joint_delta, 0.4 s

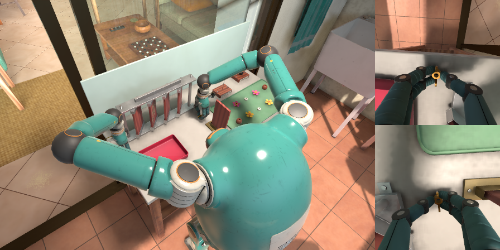R joints 104 54 -106 100 98 -60 -121, 465 -158 843, -3 0 -100, -100 -8 3, 7, tips 0 -14 145, 12 9 147, -12 11 147. L joints 102 70 -111 100 -80 58 49, 468 297 841, -3 0 -100, 100 9 -3, 7, tips 0 13 145, 12 -12 146, -12 -11 146. Torso joints 464. Base. Camera -167 390 1746, 52 -38 -77, -54 -84 5

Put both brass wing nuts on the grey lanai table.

R491494499494492506502493t500508497i500495498m500492497 L490493499493495491500493t500494498i500506497m500505498 B500500500
